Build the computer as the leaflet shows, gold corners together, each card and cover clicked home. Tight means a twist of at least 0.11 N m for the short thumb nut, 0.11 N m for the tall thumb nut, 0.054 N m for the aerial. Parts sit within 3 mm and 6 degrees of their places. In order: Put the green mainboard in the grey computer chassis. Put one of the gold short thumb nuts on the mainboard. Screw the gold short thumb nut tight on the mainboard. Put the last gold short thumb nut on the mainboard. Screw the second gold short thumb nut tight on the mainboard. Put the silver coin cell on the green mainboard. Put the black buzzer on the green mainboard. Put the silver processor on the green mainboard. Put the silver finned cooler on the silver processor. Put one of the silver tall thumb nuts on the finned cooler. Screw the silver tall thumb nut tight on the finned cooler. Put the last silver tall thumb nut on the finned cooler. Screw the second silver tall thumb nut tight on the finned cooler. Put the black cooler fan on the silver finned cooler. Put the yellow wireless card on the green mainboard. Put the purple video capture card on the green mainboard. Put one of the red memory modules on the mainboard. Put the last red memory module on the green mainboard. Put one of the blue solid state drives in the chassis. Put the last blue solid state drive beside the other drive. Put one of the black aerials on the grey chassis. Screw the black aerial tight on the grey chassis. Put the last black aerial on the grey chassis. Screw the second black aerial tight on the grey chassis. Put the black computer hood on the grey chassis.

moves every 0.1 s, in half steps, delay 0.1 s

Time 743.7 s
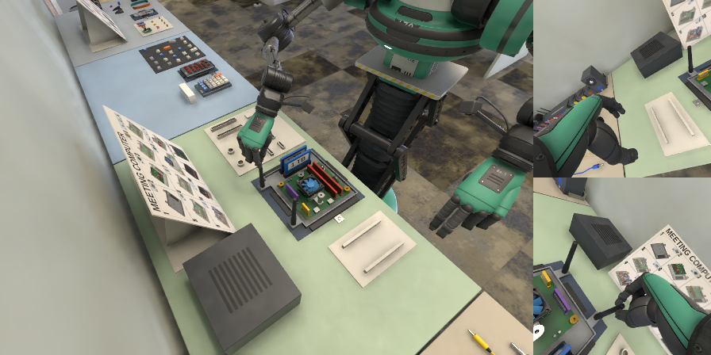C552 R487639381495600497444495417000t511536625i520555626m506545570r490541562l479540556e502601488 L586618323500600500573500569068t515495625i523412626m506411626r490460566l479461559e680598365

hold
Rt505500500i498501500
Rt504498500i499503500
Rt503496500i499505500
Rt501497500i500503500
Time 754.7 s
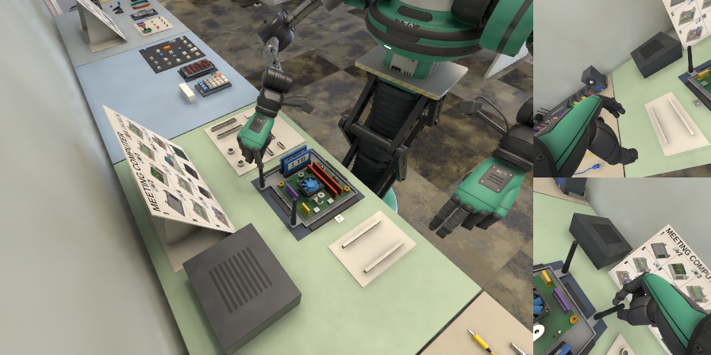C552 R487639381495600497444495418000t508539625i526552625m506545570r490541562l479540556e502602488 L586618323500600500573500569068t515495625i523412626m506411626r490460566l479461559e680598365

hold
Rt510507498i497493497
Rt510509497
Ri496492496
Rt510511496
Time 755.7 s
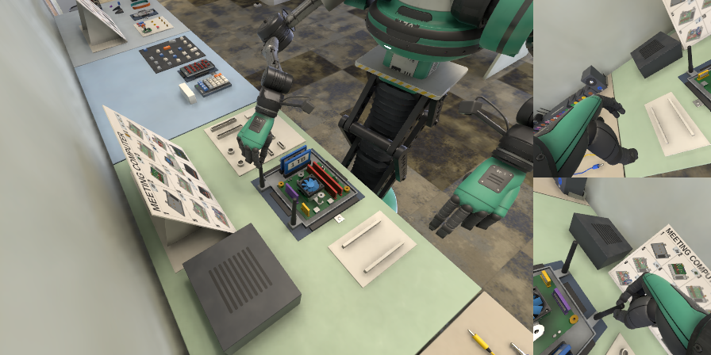C552 R487639381495600497444495417000t515535625i517555626m506545570r490541562l479540556e502602488 L585618323500600500573500569068t516495625i523412626m506411626r490460566l479461559e680598365

Rt503497500i499505500
Rt498498499i503503499
R500500500t492500500i507500500
Rt488503500i510497500
Rt490505500i509495500
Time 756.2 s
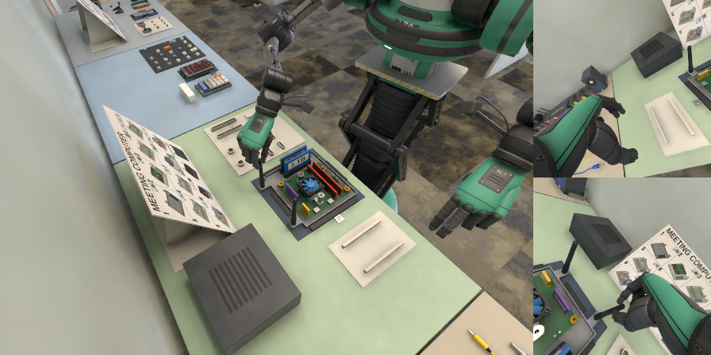C552 R487639380495600497444495417005t515532625i519560625m506545570r490541562l479540556e502602488 L586618323500600500573500569068t516495625i523412626m506411626r490460566l479461559e680598365

Rt497507499i503493499
Rt505510499i497491498
Rt509511498i494489497
Rt510507499i495493498
hold
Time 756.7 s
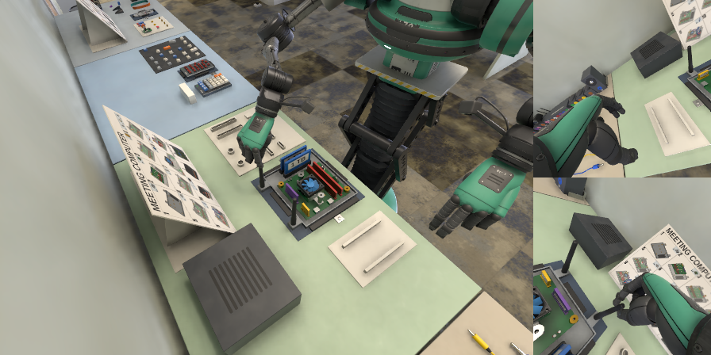C552 R487639381495600497444495417000t508539625i525552625m506545570r490541562l479540556e502602488 L586618323500600500573500569068t516495625i523412626m506411626r490460566l479461559e680598365

Rt510507498
Ri498493497
Rt510510497i497492496
hold
Rt510511496i497491496
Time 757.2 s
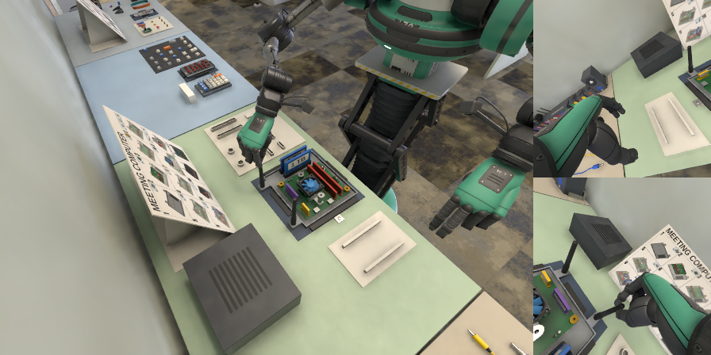C552 R487639381495600497444495417000t510537625i521554626m506545570r490541562l479540556e502602488 L586618323500600500573500569068t516495625i523412626m506411626r490460566l479461559e680598365

hold
Ri499489496
Rt504500500i498501500
Rt504498500i498504500
Rt503496500i499505500
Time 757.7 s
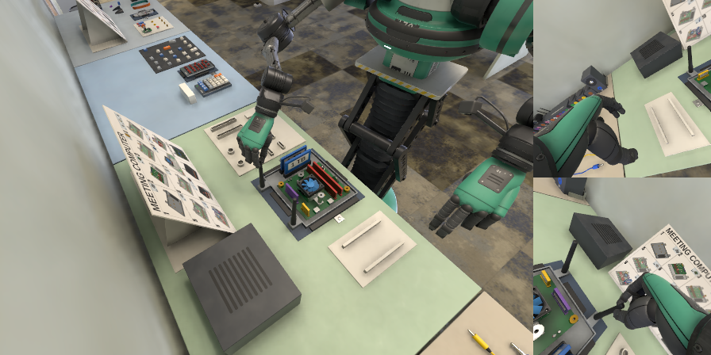C552 R487639381495600497444495417000t515535625i516556626m506545570r490541562l479540556e502602488 L585618323500600500573500569068t515495625i523412626m506411626r490460566l479461559e680598365

Rt500497500i501504500
Rt494499499i506501500
Rt490503500i510498500
Rt489505500i510495500
Rt494506500i505494500
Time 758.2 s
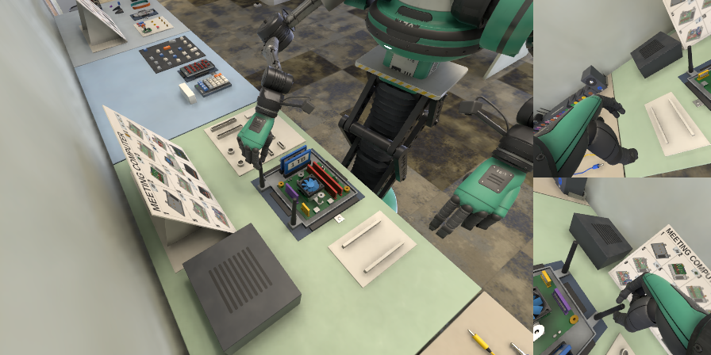C552 R487639380495600497444495417005t512532625i522560626m506545570r490541562l479540556e502602488 L586618323500600500573500569068t516495625i523412626m506411626r490460566l479461559e680598365

Rt502508499i499492499
Rt508511498i495489497
Rt509511498i495489496
Rt509507499i496493498
Rt510507499
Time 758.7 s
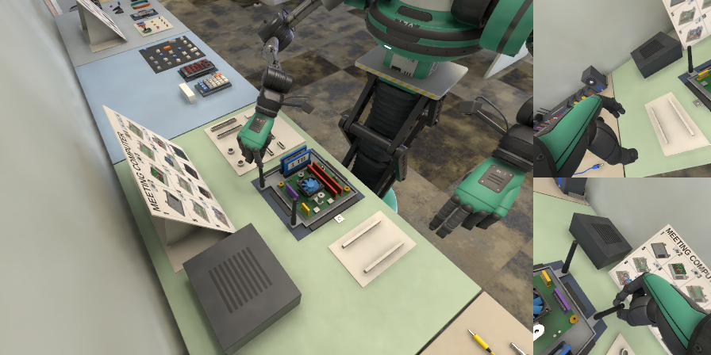C552 R487639381495600497444495417000t508539625i524552625m506545570r490541562l479540556e502602488 L586618323500600500573500569068t515495625i523412626m506411626r490460566l479461559e680598365

Rt510507498i497493497
Rt510509497i497492496
Ri496492496
Rt510511497
Rt510511496i497490496
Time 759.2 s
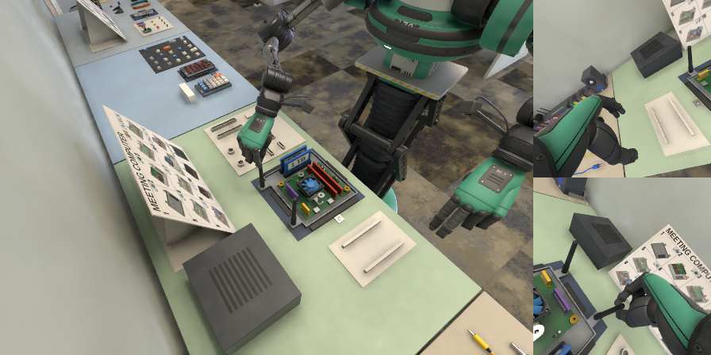C552 R487639381495600497444495417000t510537625i521554626m506545570r490541562l479540556e502602488 L586618323500600500573500569068t516495625i523412626m506411626r490460566l479461559e680598365

Rt509512496
hold
Rt504499500i500502500
Rt503496500i500505500
Rt501496500
